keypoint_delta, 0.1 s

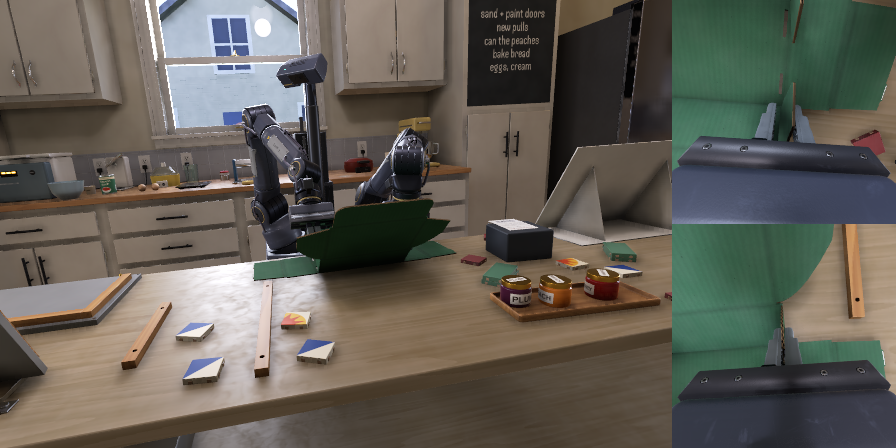R -62 261 845, 12 82 -56, -98 0 -21, 2. L 159 276 900, -4 98 17, 98 0 21, 21. Base. Camera 1142, -1 22 97, 100 6 0

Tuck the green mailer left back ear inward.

R500501500496498498504498500 L499501501480501495520501503 B500500500
